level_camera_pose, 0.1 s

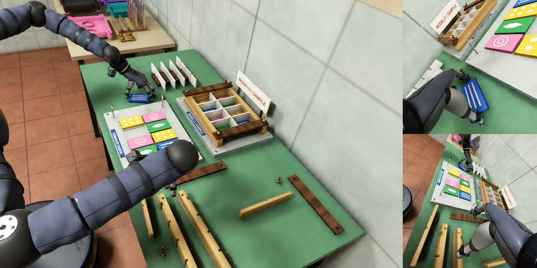R -20 628 495, 0 100 1, -3 -1 100, 95, tips 15 -8 124, 24 101 126, 7 102 125, -10 40 66, -21 39 60. L -215 784 1060, 0 100 0, -100 0 -3, 96, tips 16 9 124, 23 -103 125, 6 -103 126, -10 -40 66, -22 -39 59. Base. Camera 801, 6 68 73, 100 -9 0
R495657374500600501497499600095t500500500i500500500m500500500r500500500l500500500 L446696515500600500400500497096t500500500i500500500m500500500r500500500l500500500 B500500500

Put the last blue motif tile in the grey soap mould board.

Rt500501501i500501500 L446696515500600500400500497095t499497500i500502500m500501499
